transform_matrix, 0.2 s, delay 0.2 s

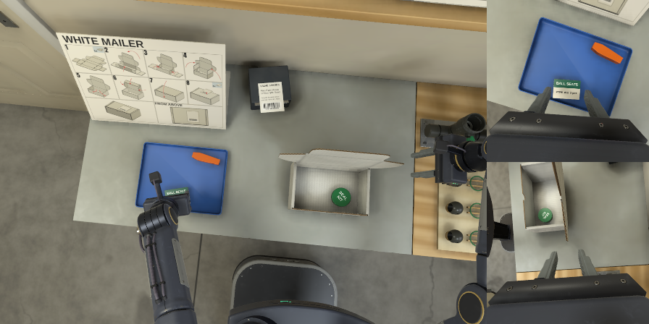R 597 -219 178, -3 35 -94, 100 -1 -3, 40. L 463 415 81, 30 7 -95, 22 -97 0, 65. Base. Camera 427 214 1078, 15 1 -99, 9 -100 0
right matrix: 0.016 1.000 -0.027 0.597 0.937 -0.005 0.350 -0.219 0.350 -0.031 -0.936 0.178; gripper: 0.040
left matrix: 0.927 0.223 0.300 0.463 0.213 -0.975 0.069 0.415 0.308 0.000 -0.952 0.081; gripper: 0.065
base: 0.000 0.000 0.000

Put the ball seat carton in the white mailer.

right matrix: 0.016 0.999 -0.028 0.597 0.937 -0.005 0.350 -0.220 0.350 -0.031 -0.936 0.178
left matrix: 0.926 0.231 0.299 0.463 0.220 -0.973 0.071 0.414 0.307 0.000 -0.952 0.043; gripper: 0.093
